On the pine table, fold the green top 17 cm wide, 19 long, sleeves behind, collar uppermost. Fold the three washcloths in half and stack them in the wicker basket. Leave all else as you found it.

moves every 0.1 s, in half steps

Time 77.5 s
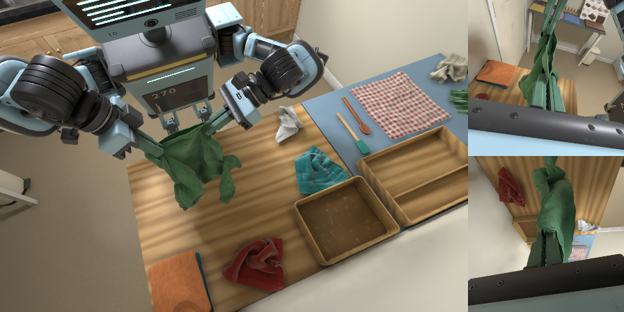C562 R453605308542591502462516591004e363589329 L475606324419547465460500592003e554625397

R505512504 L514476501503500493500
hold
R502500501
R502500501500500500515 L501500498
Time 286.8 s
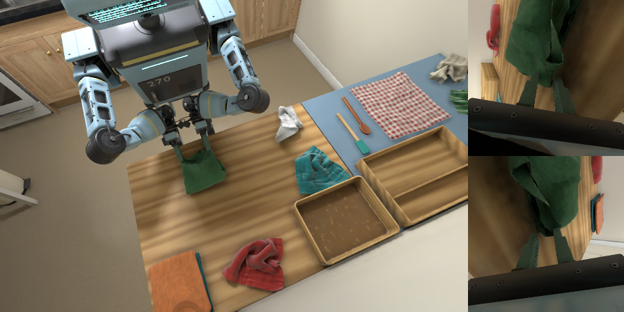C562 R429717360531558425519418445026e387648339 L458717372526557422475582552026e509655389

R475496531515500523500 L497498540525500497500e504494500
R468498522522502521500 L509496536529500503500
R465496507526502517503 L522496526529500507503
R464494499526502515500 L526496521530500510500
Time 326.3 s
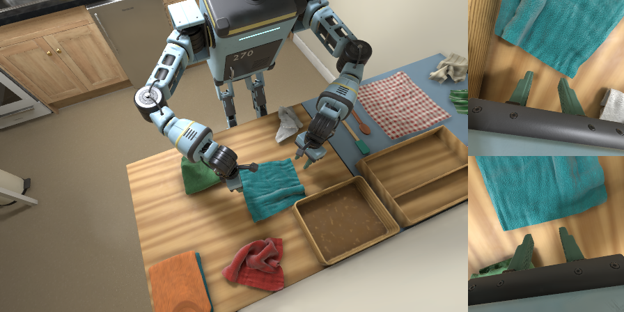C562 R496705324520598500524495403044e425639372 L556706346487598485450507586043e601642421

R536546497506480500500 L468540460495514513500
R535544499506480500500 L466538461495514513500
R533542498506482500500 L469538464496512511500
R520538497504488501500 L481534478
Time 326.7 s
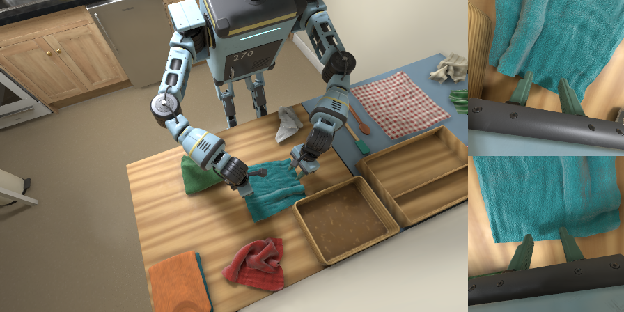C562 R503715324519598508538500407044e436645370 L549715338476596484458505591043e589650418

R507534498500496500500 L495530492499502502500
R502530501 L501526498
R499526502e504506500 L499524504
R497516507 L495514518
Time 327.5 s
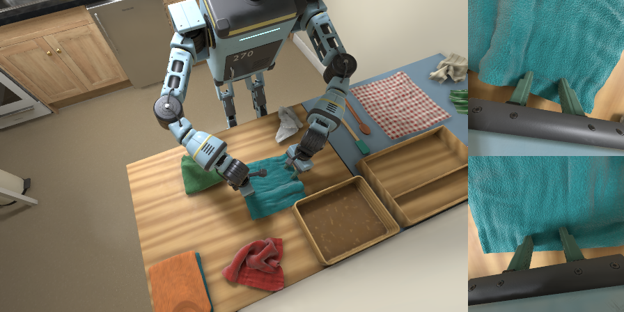C562 R503722328519598508540500408044e435648370 L547721344476596484459505591042e595653421

R495500519 L489502541e537498514
R494502521 L488502542e534498513
R495498519500500500503 L492500538500500500503e527496513
R499488508 L501490513
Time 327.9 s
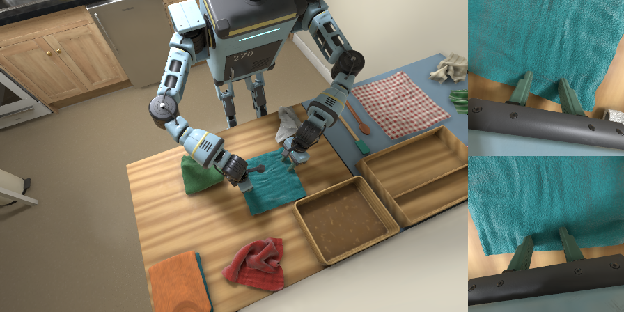C562 R502722331519598508540500408044e431647371 L544721352475595483459505591043e602652423

R501478496 L510480485
R502472490 L515474472502500501500
R502470490 L515474472
R500482494 L509482482
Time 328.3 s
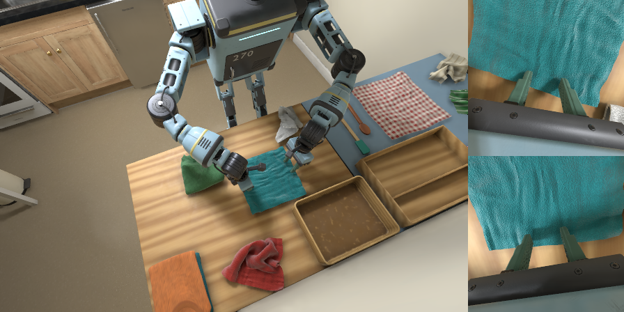C562 R503717331519598508540500408047e431645371 L547716348475596484459505591045e600650422

R501494498 L505494493500500500503
hold
hold
hold
hold
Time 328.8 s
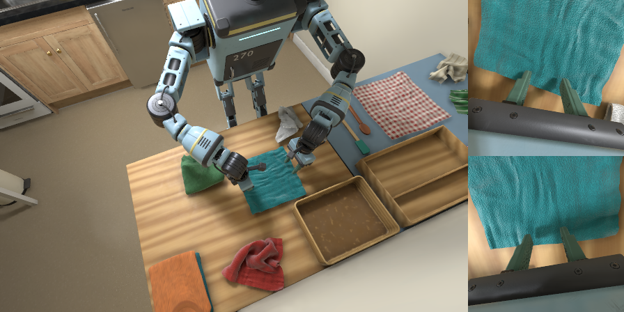C562 R503716330519598508540500408047e431644371 L548715347475596484459505591048e600650422

R497514497498500506500 L501514498504502495500
R494528493496502511497 L503528497511504489495
R495534492495502513500 L504534495513504488500
R495530492496502511500 L505528493511502487500
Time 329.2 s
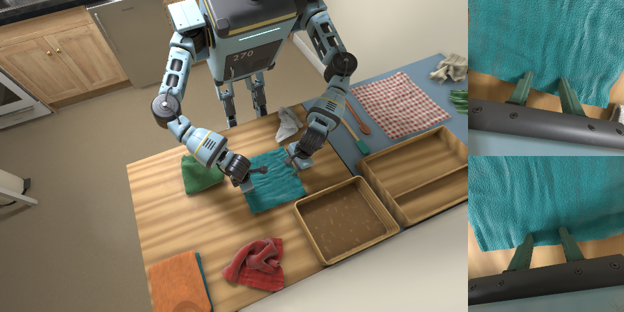C562 R502721329512599505539500408044e434646370 L548721347482598491461501592043e593651420

R496520494497502507500 L504518495507502492500
hold
hold
hold
R500502500500500500490 L502506501500500500490
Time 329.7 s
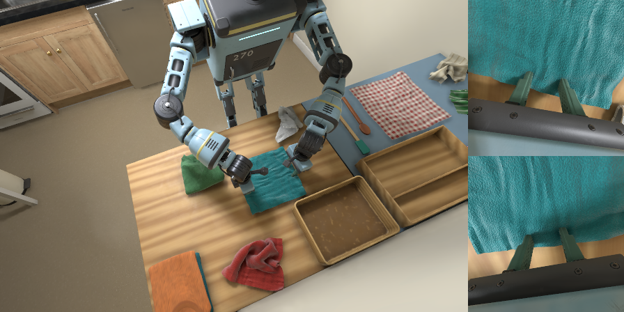C562 R501723329510599504538500407044e436646370 L549722346484598493462500593043e589652418

R500502500500500500490 L502506501500500500490
hold
L500506500
R498502499500500500493 L500506500500500500493
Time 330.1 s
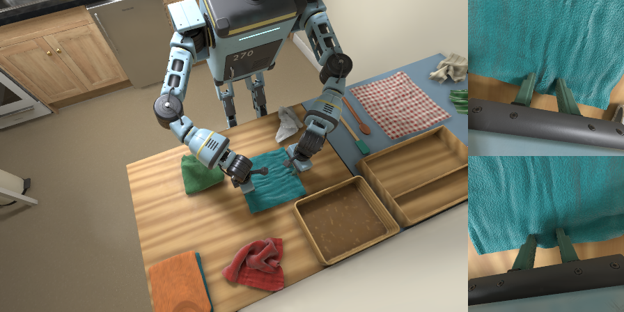C562 R501723329510599504538500407034e436646370 L549722346484598493462500593034e589652418

hold
hold
hold
R501502498500500500490 L500506500500500500490
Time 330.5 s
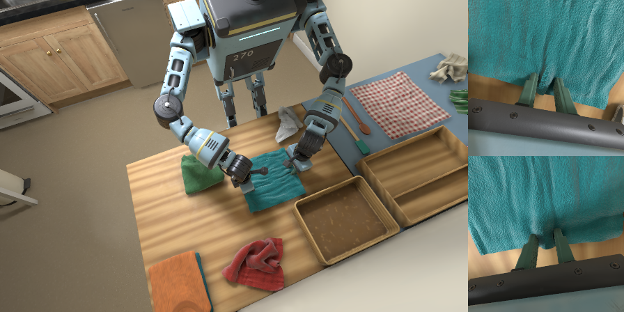C562 R501723329510599504538500408027e436646370 L549722346484598493462500593027e589652418

R501502498500500500490 L500506500500500500490
R500502500500500500503
hold
R500502500500500500490 L500506500500500500493
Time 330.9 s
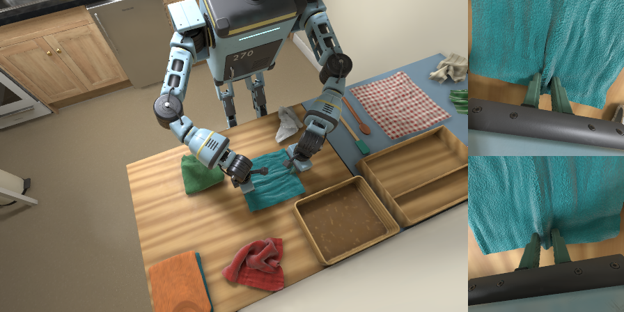C562 R501723329510599504538500407020e436646370 L549722346484599493462500593017e589651418

R500502500500500500490
R500502500500500500494
hold
R499502497500500500503 L500506500500500500496
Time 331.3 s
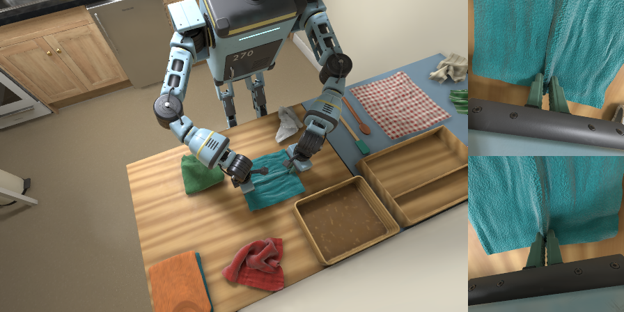C562 R501723329510599504538500407005e436646370 L549722346484599493462500593011e589651418

hold
R500502500502500501497
hold
hold
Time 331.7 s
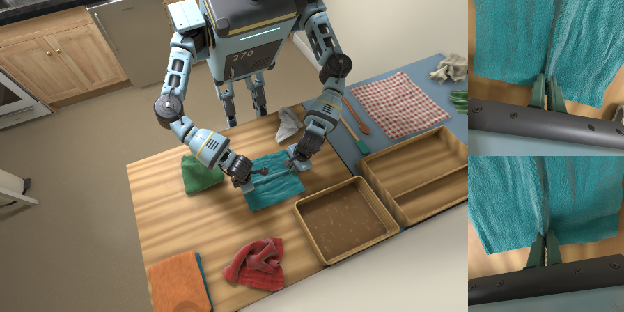C562 R501723329509599504538500407004e436646370 L549722346484599493462500593006e589651418

R500504500500500500504
R500504500501500498495
hold
R500502500500500500500
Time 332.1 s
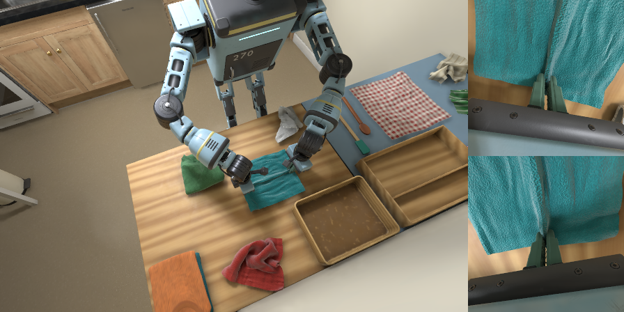C562 R501723329510599504538500407004e436646370 L549722346484599493462500593006e589651418

hold
hold
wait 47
R500490500501500498500 L502492501
R500476500 L502478501
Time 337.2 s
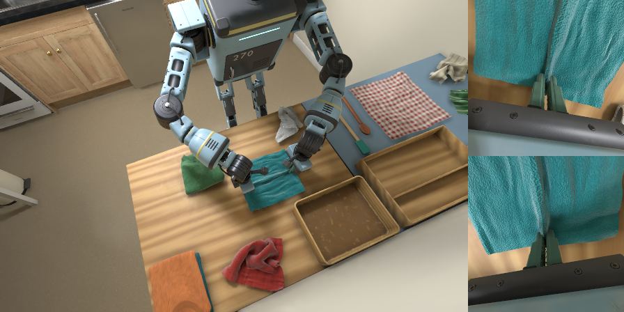C562 R501722329510599504538500407004e436646370 L549721346484599493462500593006e589651418

R501468498501502498500e493480497 L500470500501502498500
R500466500501502498500e493478497 L500464500
R502450501499502497500e487474499 L502450501499502497500e514466497
R504432500497502497500e483466500 L507432498494500498500e525454501
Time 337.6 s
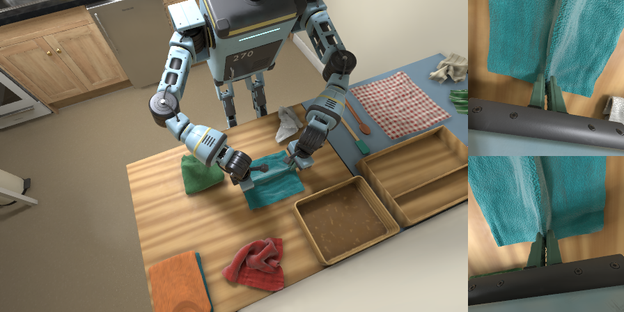C562 R502714329512599504537499407004e433642370 L549713346486599493463501593006e591646418

R506424500494502498500 L506426500494498498500
R510426502493500497500 L508426501494498498500
R518434503493500497500 L518432503493498497500
R528440505491502496500 L530440505491500496500
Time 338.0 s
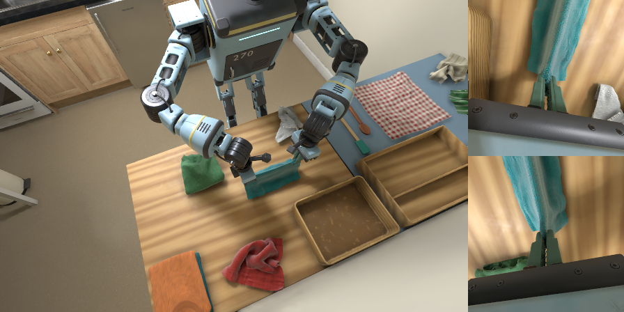C562 R504698329514599499536494407004e431634370 L551697347488599488462507592006e598637419

R536442506491502496500 L536444506491500496500
R538442506491502496500 L537442504491498496500e538462517
R536442506489502496500e513468499 L535440505491498496500e537460516
R536446506489502496500e513468499 L536444506491498496500
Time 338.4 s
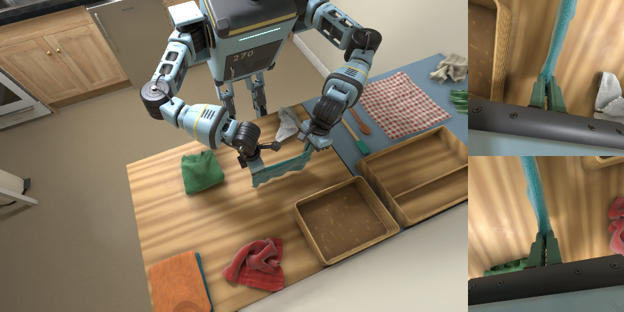C562 R511687330516598493535487407004e433629369 L558686347491598482462514591006e606630423

R550454509487502495500 L550454509487498495500
R565466510483502493500 L564466512485498494500
R572472513481502493500 L572474513483496493500
R572472513481502493500 L572474513483496493500
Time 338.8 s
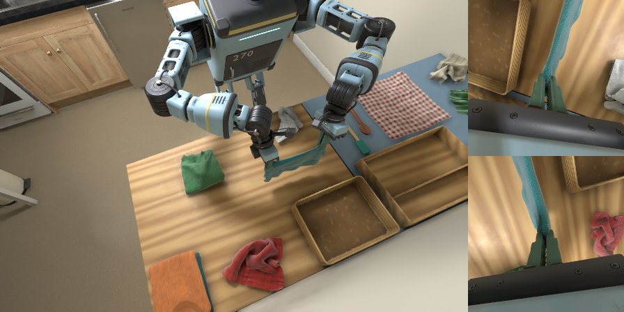C562 R524677332521596480532474409004e439625368 L572676350495595470461526588006e618625430

R572472513481502493500e548480497 L571472515484498492500
R566474513483502493500 L566472513484498492500
R542482508489500496500 L542484508
Le509494510
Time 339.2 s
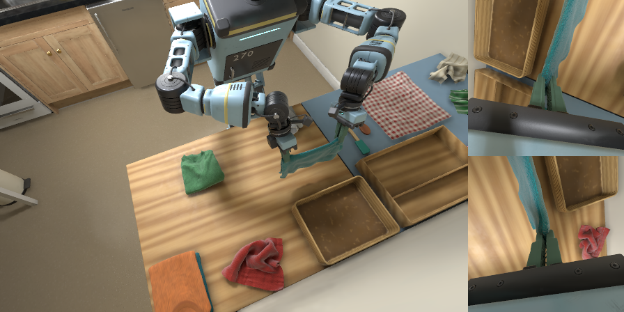C562 R537672335524592469530463412004e448621368 L585671353500592460461537584006e627624439

L498500499500500500500
hold
hold
hold
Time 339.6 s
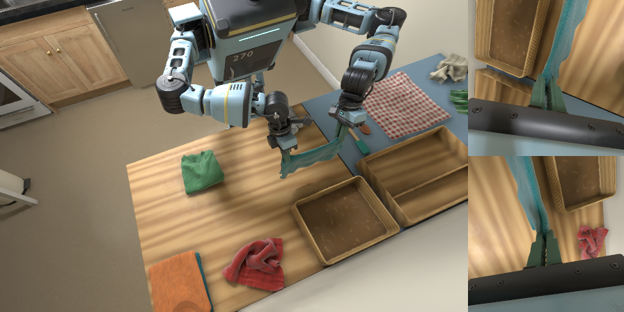C562 R537672335525592469530463412004e448622368 L584671353500592460461537584006e627623439

hold
hold
hold
hold
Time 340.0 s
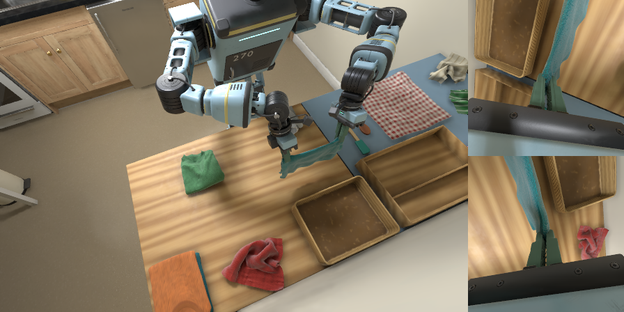C562 R537672335524592469530463412004e448622368 L584671353500592460461537584006e627623439

hold
hold
hold
hold
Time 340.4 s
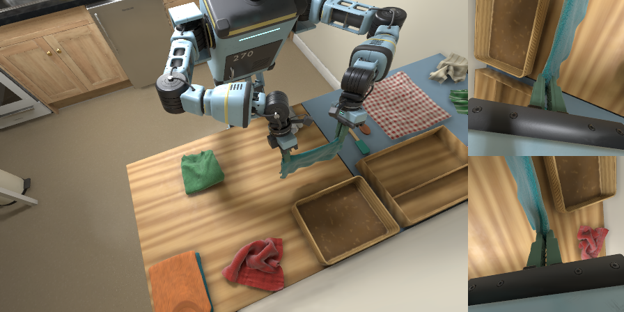C562 R537672335524592469530463412004e448622368 L584671353500592460461537584006e627623439

hold
hold
hold
hold
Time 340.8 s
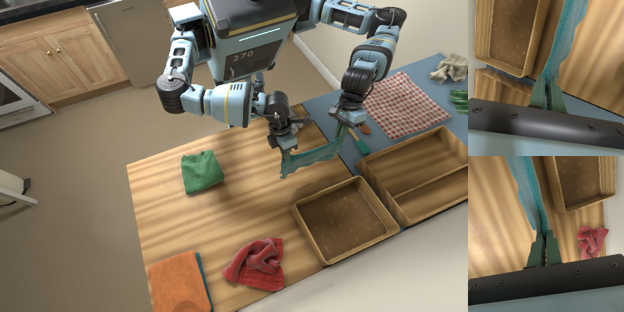C562 R537672335524592469530463412004e448622368 L584671353500592460461537584006e627623439

B502501500
B504502500
B506502500
B508502500
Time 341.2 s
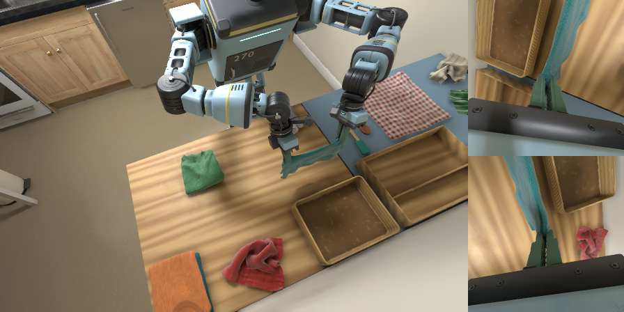C562 R538672334524592469530463412004e449622367 L585671352500592460461537584006e628623438

B509502500
R500500500 B509503500
B509503501
L502500501 B509503501
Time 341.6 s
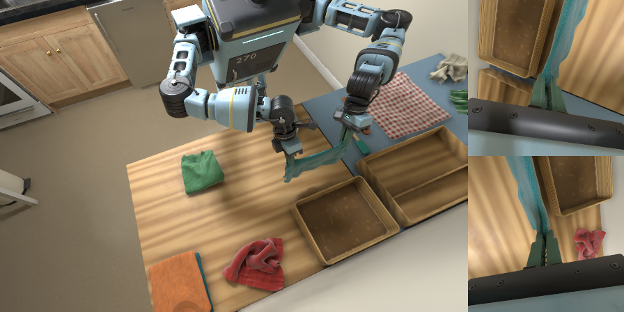C562 R541672331524592469530463412004e451622364 L588671348500592460461537584006e631623435

B509503500
B509502500
B508502500
B506502500
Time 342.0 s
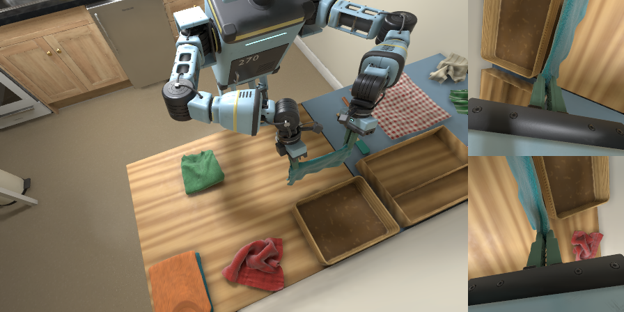C562 R543672328524592469530463412004e454622361 L590671346500592460461537584006e633623432

B504501500
hold
hold
hold
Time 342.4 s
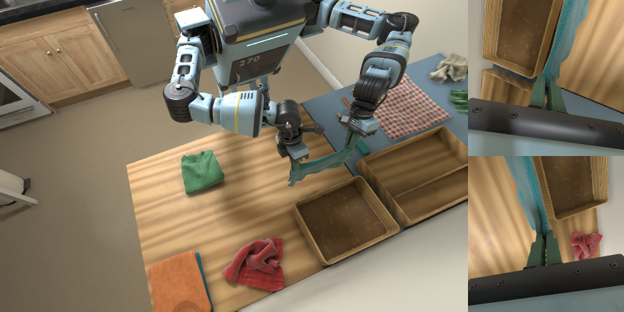C562 R544672327524592469530463412004e455622360 L591671344500592460461537584006e634623431

hold
hold
hold
hold
hold
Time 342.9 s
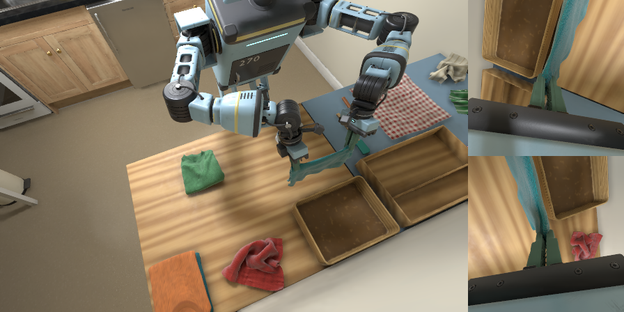C562 R544672327524592469530463412004e455622360 L591671344500592460461537584006e634623431

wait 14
R500498500 L500498500
hold
R500496500e499508497 L500496500e503508499
Re498514495 Le503514497
